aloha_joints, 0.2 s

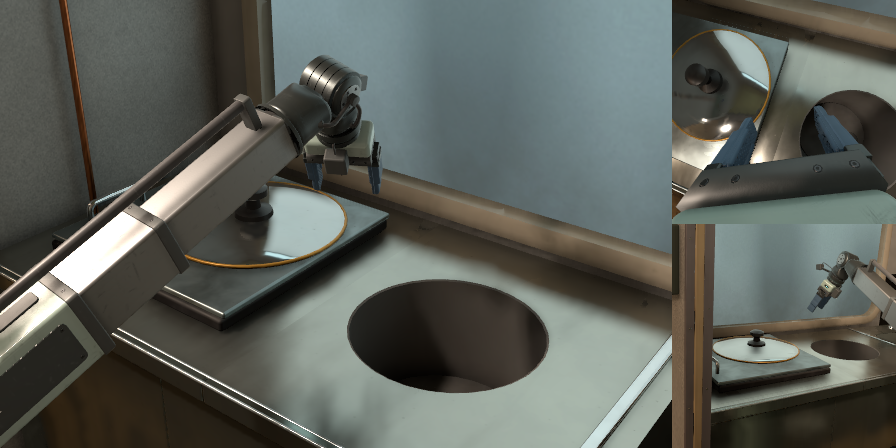R joints -37 112 107 186 17 -87 147, 667 552 165, 15 48 -86, 96 -29 1, 81. Camera 521 -681 730, 9 88 -46, 99 -11 -1
[-0.653, 1.958, 0.107, 0.186, 0.294, -1.511, 2.571, 0.86]

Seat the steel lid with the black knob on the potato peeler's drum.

[-0.728, 1.956, 0.104, 0.182, 0.263, -1.490, 2.637, 0.86]
